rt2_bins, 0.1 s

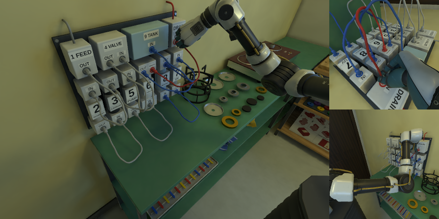R 540 -577 1175, 48 -62 -62, 55 76 -34, 0, tips 16 38 126, 16 56 127, 6 43 74, -10 40 66, -21 39 59. Base. Camera 436 169 1481, 17 -72 -67, -97 -24 1

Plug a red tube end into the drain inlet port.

0 130 126 129 128 128 128 255 130 140 121 131 116 121 128 128 127 128 128 126 128 128 127 128 128 128
